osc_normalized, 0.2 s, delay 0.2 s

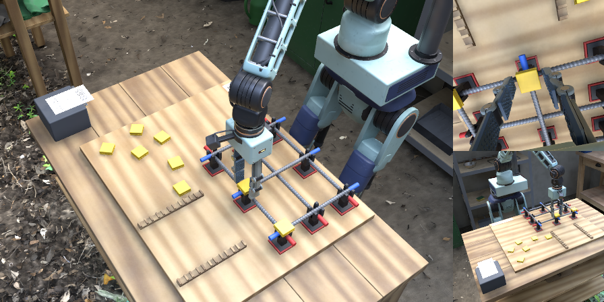R 544 163 951, 0 0 -100, -1 -100 0, 48. Base. Camera 1027 765 1893, -39 -55 -73, -82 57 0

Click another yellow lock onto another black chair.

[0.025, -0.068, 0.136, 0.000, 0.000, 0.000, 0.30, 0.000, 0.000, 0.000]
